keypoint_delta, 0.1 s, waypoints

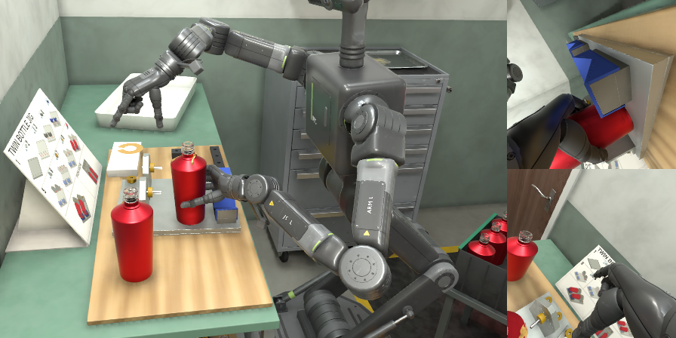R -260 484 1146, -18 98 -10, -84 -20 -51, 72, tips 15 -12 123, 15 106 124, 6 44 74, -10 40 66, -22 39 59. L -138 665 1116, -95 30 -8, 7 -3 -100, 70, tips 16 -3 125, 21 -90 128, 4 -86 126, -12 -90 122, -28 -100 105. Base. Camera 762, 2 46 89, 100 -5 0

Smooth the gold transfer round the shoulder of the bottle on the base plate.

R512497485503501504497499497t501500500i500500500m500500500r500500500l500500500 L500498500499503515501503485t498449491i499525500m500521494r500502500l499505502 B500500500
